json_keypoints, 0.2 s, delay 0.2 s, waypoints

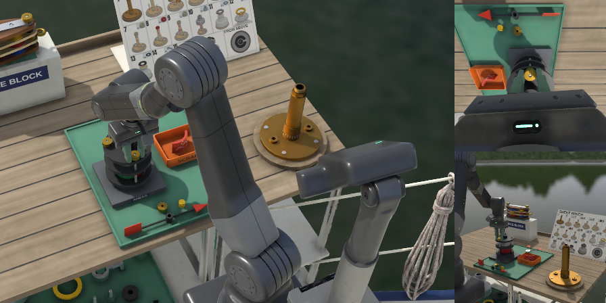R 527 88 161, 0 0 -100, -8 100 0, 24. Base. Camera -601 515 1580, 56 -34 -76, -46 -89 6
{"arm": {"points": [526.7, 87.7, 281.3, 528.9, 65.9, 161.2, 525.5, 109.9, 161.3]}, "base": [0.0, 0.0, 0.000]}

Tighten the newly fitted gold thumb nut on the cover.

{"arm": {"points": [525.9, 87.7, 281.5, 525.1, 77.6, 161.5, 527.5, 97.9, 161.5]}, "base": [0.1, 0.1, 0.001]}
